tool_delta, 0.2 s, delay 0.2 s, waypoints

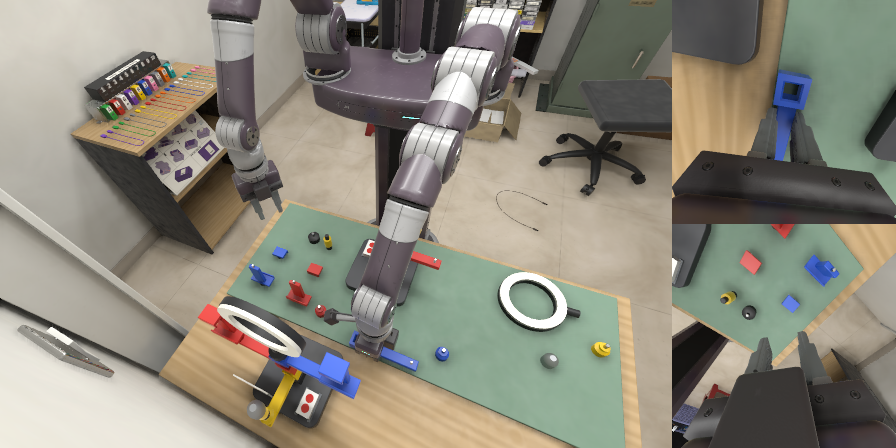R -224 569 512, 0 100 0, -91 0 -42, 36. L 11 741 227, 0 100 -1, 42 1 91, 21. Base. Camera 765, -8 78 62, 99 11 0

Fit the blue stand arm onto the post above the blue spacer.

R499499500 L500502461500500516479 B500500500
